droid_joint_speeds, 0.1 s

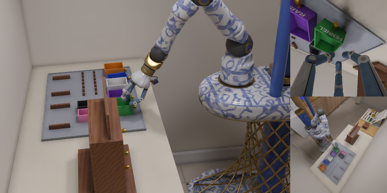R joints -32 35 -37 131 -48 -23 -33, 540 6 897, 56 2 -83, -3 100 1, 24, tips 0 -20 146, 17 10 146, -17 10 147. Torso joints 558. Base. Camera 634 1663 1871, -9 -86 -50, -99 12 -3

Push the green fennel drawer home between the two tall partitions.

[0.02, 0.04, -0.02, 0.01, 0.04, -0.06, -0.04, 0.83, 0.000, 0.000, 0.000, 0.000, 0.000, 0.000, 0.000, 0.000, 0.000, 0.000, 0.000, 0.000, 0.00]
